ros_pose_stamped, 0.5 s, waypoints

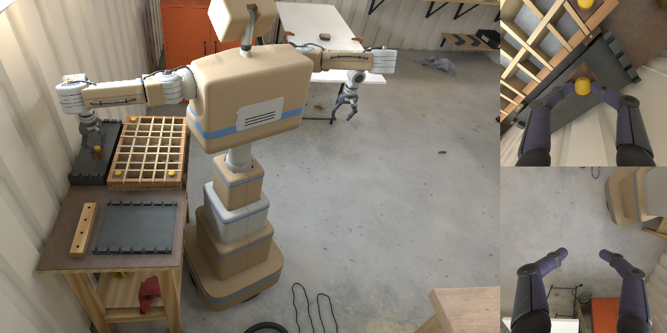R -30 -547 192, 0 0 -100, 41 91 0, 49, tips 0 -33 146, 0 33 147. L 289 539 138, 0 1 -100, -43 90 0, 21, tips 0 18 146, 0 -20 146. Base. Camera -949 575 1137, 60 -40 -69, -49 -87 8
right_pose: {position: {x: -0.0304, y: -0.5469, z: 0.1917}, orientation: {x: 0.211, y: 0.978, z: 0.000, w: 0.002}}
right_gripper: {position: 0.0494}
right_thumb: {thumb_x: 0.0000, thumb_y: -0.0334, thumb_z: 0.1461}
right_index: {index_x: 0.0000, index_y: 0.0326, index_z: 0.1466}
left_pose: {position: {x: 0.2890, y: 0.5394, z: 0.1382}, orientation: {x: -0.221, y: 0.975, z: 0.002, w: 0.002}}
left_gripper: {position: 0.0213}
left_thumb: {thumb_x: 0.0000, thumb_y: 0.0180, thumb_z: 0.1456}
left_index: {index_x: 0.0000, index_y: -0.0199, index_z: 0.1459}
base: {forward: 0.0000, left: 0.0000, turn_left: 0.000}

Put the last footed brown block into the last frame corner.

right_pose: {position: {x: -0.0298, y: -0.5476, z: 0.1913}, orientation: {x: 0.211, y: 0.978, z: 0.001, w: 0.002}}
right_gripper: {position: 0.0497}
right_index: {index_x: 0.0000, index_y: 0.0337, index_z: 0.1464}
left_pose: {position: {x: 0.3469, y: 0.3607, z: 0.1383}, orientation: {x: -0.229, y: 0.973, z: -0.002, w: -0.003}}
left_gripper: {position: 0.0064}
left_thumb: {thumb_x: 0.0000, thumb_y: 0.0067, thumb_z: 0.1411}
left_index: {index_x: 0.0000, index_y: -0.0006, index_z: 0.1385}
base: {forward: 0.0002, left: -0.0001, turn_left: 0.000}
